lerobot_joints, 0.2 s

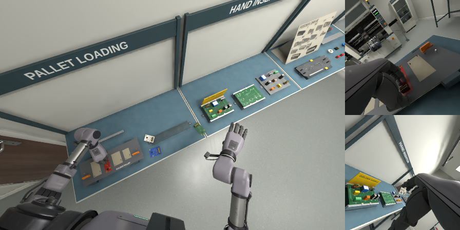R joints -25 8 135 152 45 -158, 418 -251 267, 50 -33 -80, 83 -10 56, 96, tips 15 -12 123, 26 105 124, 5 106 125, -16 106 122, -40 102 103. L joints -20 39 89 60 -102 -144, 153 466 43, -3 0 -100, 79 61 -2, 33, tips 15 -21 124, 22 -69 125, 5 -68 125, -11 -40 64, -27 -39 56. Torso joints 676. Base. Camera 215 12 913, 35 8 -93, 22 -98 0
{"right_j1.pos": -24.9, "right_j2.pos": 7.8, "right_j3.pos": 135.0, "right_j4.pos": 152.1, "right_j5.pos": 45.3, "right_j6.pos": -158.2, "right_grip.pos": 100, "right_thumb_x.pos": 15.0, "right_thumb_y.pos": -12.1, "right_thumb_z.pos": 123.1, "right_index_x.pos": 25.9, "right_index_y.pos": 105.4, "right_index_z.pos": 124.4, "right_middle_x.pos": 5.0, "right_middle_y.pos": 106.3, "right_middle_z.pos": 125.3, "right_ring_x.pos": -16.1, "right_ring_y.pos": 106.2, "right_ring_z.pos": 121.7, "right_little_x.pos": -39.7, "right_little_y.pos": 102.0, "right_little_z.pos": 103.2, "left_j1.pos": -19.7, "left_j2.pos": 38.7, "left_j3.pos": 89.4, "left_j4.pos": 60.4, "left_j5.pos": -101.7, "left_j6.pos": -143.9, "left_grip.pos": 34, "left_thumb_x.pos": 15.3, "left_thumb_y.pos": -21.1, "left_thumb_z.pos": 123.7, "left_index_x.pos": 22.5, "left_index_y.pos": -69.4, "left_index_z.pos": 125.3, "left_middle_x.pos": 5.0, "left_middle_y.pos": -67.9, "left_middle_z.pos": 124.8, "left_ring_x.pos": -11.3, "left_ring_y.pos": -39.9, "left_ring_z.pos": 63.6, "left_little_x.pos": -27.3, "left_little_y.pos": -38.7, "left_little_z.pos": 56.4, "t1.pos": 676.1, "forward.pos": 0.0, "left.pos": 0.0, "turn_left.pos": 0.0}

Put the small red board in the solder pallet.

{"right_j1.pos": -24.9, "right_j2.pos": 7.7, "right_j3.pos": 135.0, "right_j4.pos": 152.1, "right_j5.pos": 45.2, "right_j6.pos": -158.3, "right_grip.pos": 100, "right_thumb_x.pos": 15.0, "right_thumb_y.pos": -12.0, "right_thumb_z.pos": 123.1, "right_index_x.pos": 25.9, "right_index_y.pos": 105.4, "right_index_z.pos": 124.4, "right_middle_x.pos": 5.0, "right_middle_y.pos": 106.3, "right_middle_z.pos": 125.3, "right_ring_x.pos": -16.1, "right_ring_y.pos": 106.2, "right_ring_z.pos": 121.8, "right_little_x.pos": -39.7, "right_little_y.pos": 102.0, "right_little_z.pos": 103.2, "left_j1.pos": -22.2, "left_j2.pos": 42.9, "left_j3.pos": 94.5, "left_j4.pos": 65.8, "left_j5.pos": -101.3, "left_j6.pos": -139.3, "left_grip.pos": 34, "left_thumb_x.pos": 15.3, "left_thumb_y.pos": -21.1, "left_thumb_z.pos": 124.7, "left_index_x.pos": 22.5, "left_index_y.pos": -67.5, "left_index_z.pos": 125.5, "left_middle_x.pos": 5.0, "left_middle_y.pos": -67.6, "left_middle_z.pos": 124.8, "left_ring_x.pos": -11.4, "left_ring_y.pos": -40.0, "left_ring_z.pos": 65.8, "left_little_x.pos": -27.5, "left_little_y.pos": -38.2, "left_little_z.pos": 59.1, "t1.pos": 676.2, "forward.pos": -0.1, "left.pos": 0.0, "turn_left.pos": 0.0}
